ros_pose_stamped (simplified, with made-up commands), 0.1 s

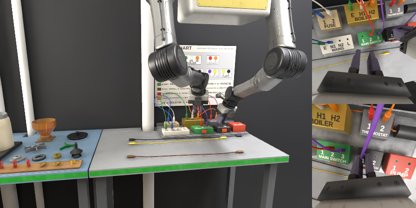R 225 -146 77, 44 16 -88, 33 -94 0, 11. L 177 8 156, 44 -17 -88, -35 -94 0, 21. Base. Camera -770 379 368, 97 -16 -19, -16 -99 0
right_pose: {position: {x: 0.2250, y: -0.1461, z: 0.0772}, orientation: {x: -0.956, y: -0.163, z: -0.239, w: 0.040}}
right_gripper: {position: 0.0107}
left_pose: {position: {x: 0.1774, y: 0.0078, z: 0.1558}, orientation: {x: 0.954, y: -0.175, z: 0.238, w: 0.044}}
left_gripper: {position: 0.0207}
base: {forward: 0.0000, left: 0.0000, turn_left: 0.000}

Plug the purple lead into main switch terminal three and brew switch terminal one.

right_pose: {position: {x: 0.2242, y: -0.1472, z: 0.0712}, orientation: {x: -0.956, y: -0.163, z: -0.239, w: 0.040}}
right_gripper: {position: 0.0000}
left_pose: {position: {x: 0.1775, y: 0.0078, z: 0.1558}, orientation: {x: 0.954, y: -0.175, z: 0.238, w: 0.044}}
base: {forward: 0.0000, left: 0.0002, turn_left: 0.000}
